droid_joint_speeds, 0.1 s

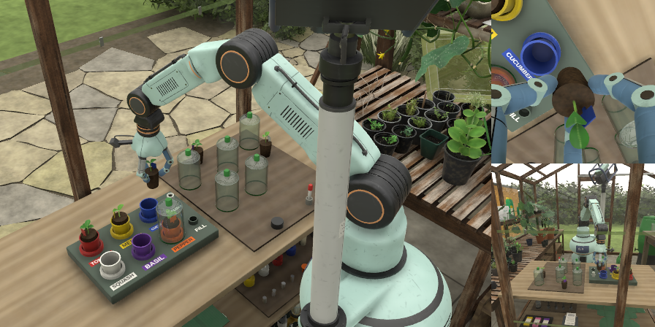R joints -15 46 78 -4 46 80, 605 153 161, 10 -1 -99, 46 -89 5, 36, tips 0 -26 146, 22 13 146, -23 13 146. Torso joints 320. Base. Camera -423 753 1076, 58 -55 -60, -68 -73 1

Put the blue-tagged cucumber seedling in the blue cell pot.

[-0.19, -0.04, 0.20, -0.09, -0.16, 0.15, 0.85, 0.000, 0.000, 0.000, 0.000, 0.000, 0.000, 0.000, 0.000, 0.000, 0.000, 0.000, 0.000, 0.00]
